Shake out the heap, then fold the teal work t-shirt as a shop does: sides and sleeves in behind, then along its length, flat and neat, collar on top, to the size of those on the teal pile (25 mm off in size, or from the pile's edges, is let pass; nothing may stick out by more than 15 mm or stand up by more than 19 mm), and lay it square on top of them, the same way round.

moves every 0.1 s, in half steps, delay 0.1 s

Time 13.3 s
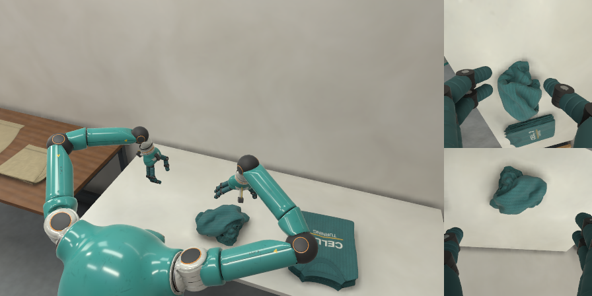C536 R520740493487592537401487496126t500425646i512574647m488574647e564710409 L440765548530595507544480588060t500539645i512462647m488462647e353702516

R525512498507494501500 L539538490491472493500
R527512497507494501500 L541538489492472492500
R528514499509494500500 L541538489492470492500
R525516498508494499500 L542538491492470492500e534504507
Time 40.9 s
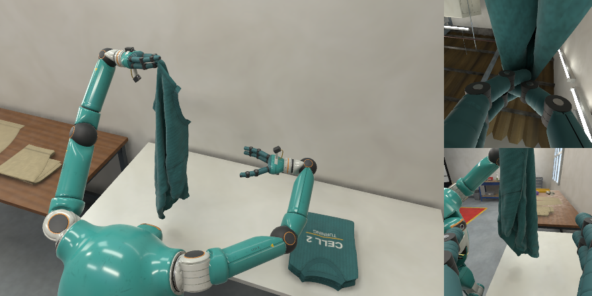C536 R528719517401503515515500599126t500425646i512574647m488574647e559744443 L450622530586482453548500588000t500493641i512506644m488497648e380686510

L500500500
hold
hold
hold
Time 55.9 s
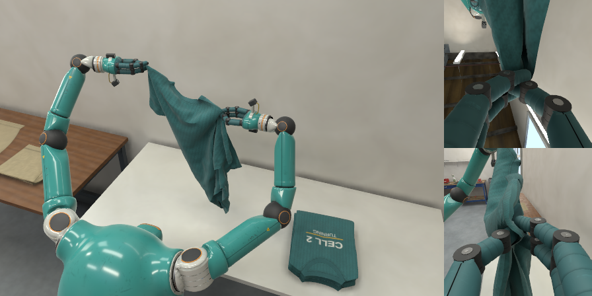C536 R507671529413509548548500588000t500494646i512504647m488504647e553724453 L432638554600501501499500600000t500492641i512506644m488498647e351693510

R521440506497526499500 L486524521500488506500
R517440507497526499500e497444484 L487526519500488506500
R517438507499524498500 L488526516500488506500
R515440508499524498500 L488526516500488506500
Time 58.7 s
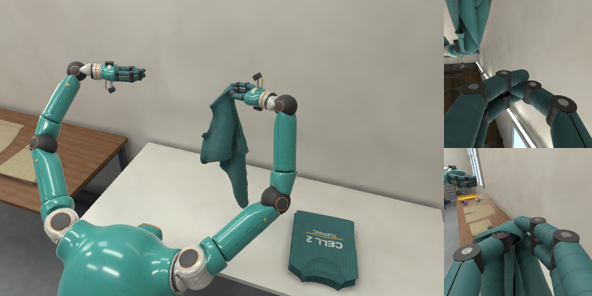C536 R514648532432514572573500569000t500494645i512504647m488504647e549703449 L428648561598509516484500599000t500496639i512504643m488503643e341697508

L500552487499506511500t500540506i500464505m500467505
L501566483500510513500t500542506m500460506
L500576481500510513500t500523501i500474502
L500578479500510513500t500507499m500487500
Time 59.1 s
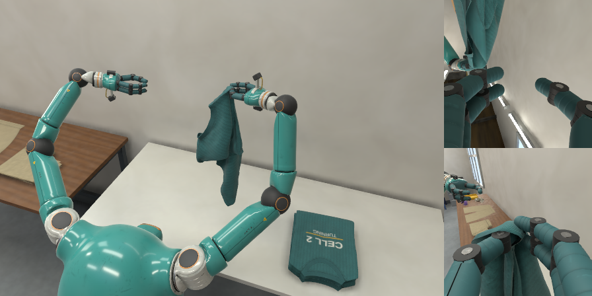C536 R514648532432514572573500569000t500494645i512504647m488504647e549703449 L428661558598516511489499599044t500533645i512472648m488471648e337701508

L500576479501512515500i500495500m500496499
L500574479501512515500t500501500i500499499m500500499
L501574479501510515500m500501499e479516492
L501576479499510515500t500499501i500501500e480514492
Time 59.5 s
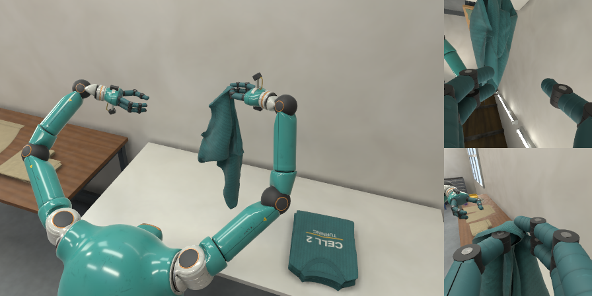C536 R514648532432514572573500569000t500494645i512504647m488504647e549703449 L428677553597526503497498600054t500536645i512465647m488465647e331707507

L500576481498512513500i500501500m500501500e484516495
L500576481500512513500m500501500
L500578481501510515500
L501574479501510515500
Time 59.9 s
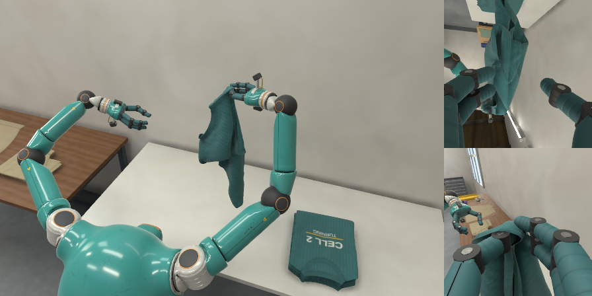C536 R514648532432514572573500569000t500494645i512504647m488504647e549703449 L428695548593535496505499600052t500535645i512466647m488466647e327711506

L501576479500510513500i500501500
L502576480500510513500t500499500m500501500
L501562485500510513500
L501544489499508509500
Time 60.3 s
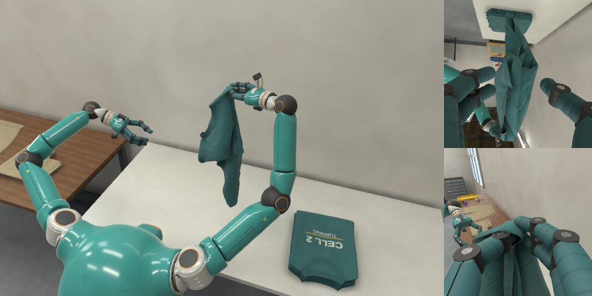C536 R514648532432514572573499569000t500494645i512504647m488504647e549703449 L428711544589544489512499599051t500535645i512466647m488466647e324714505

L500524494499504504500
hold
hold
hold
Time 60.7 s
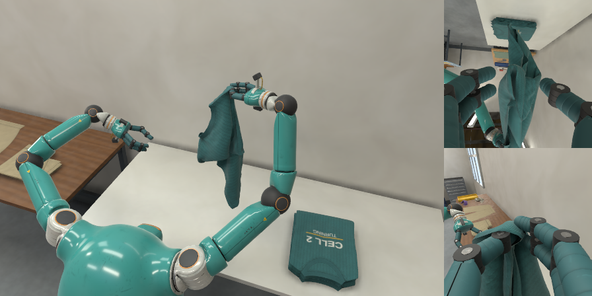C536 R514648532432514572573499569000t500494645i512504647m488504647e549703449 L428715543587547487515500599051t500534645i512466647m488466647e324716505

hold
hold
hold
hold
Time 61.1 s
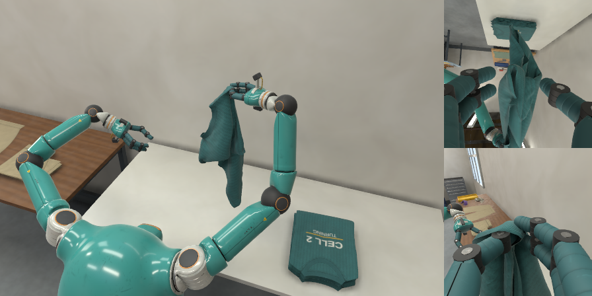C536 R514648532432514572573500569000t500494645i512504647m488504647e549703449 L428715543587547487515500599051t500534645i512466647m488466647e324716505

hold
hold
hold
hold
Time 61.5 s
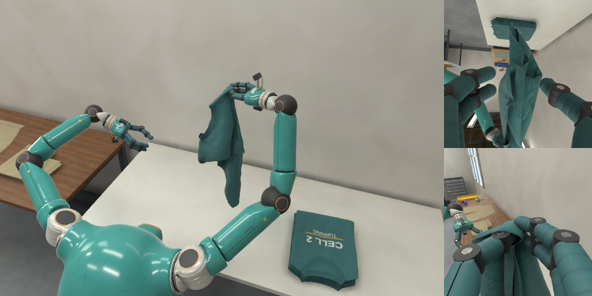C536 R514648532432514572573500569000t500494645i512504647m488504647e549703449 L428715543587547487515500599051t500534645i512466647m488466647e324716505

hold
hold
hold
hold
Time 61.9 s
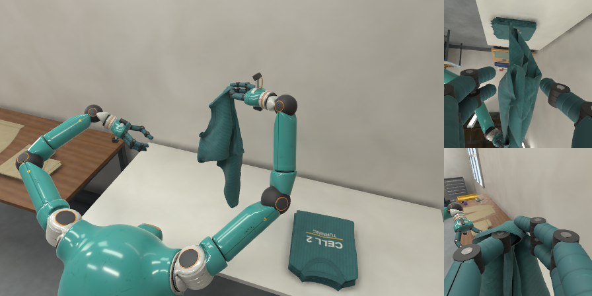C536 R514648532432514572573500569000t500494645i512504647m488504647e549703449 L428715543587547487515500599051t500534645i512466647m488466647e324716505

hold
hold
hold
hold
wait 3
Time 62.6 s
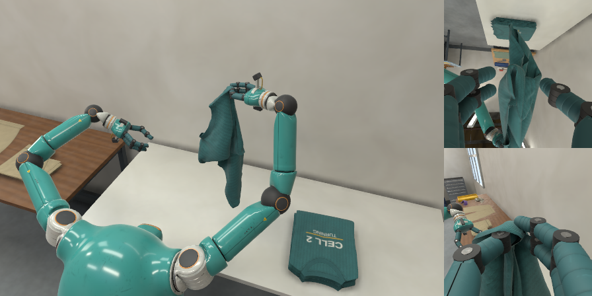C536 R514648532432514572573500569000t500494645i512504647m488504647e549703449 L428715543587547487515500599051t500534645i512466647m488466647e324716505

hold
hold
hold
hold
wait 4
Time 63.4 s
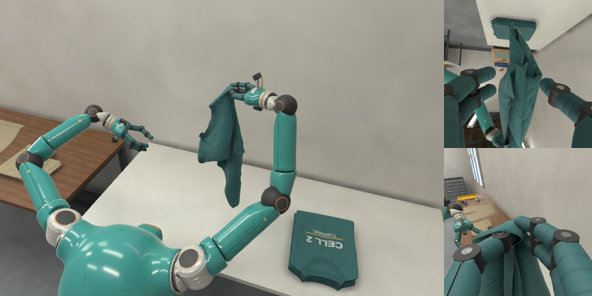C536 R514648532432514572573500569000t500494645i512504647m488504647e549703449 L428715543587547487515500599051t500534645i512466647m488466647e324716505

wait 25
L512502498499502496500t500495500i500506500m500506500
L528506495498504492500
L544508492496506487500t500495500i500506500m500506500
L554510491496508482500t500495500i500506500m500506500
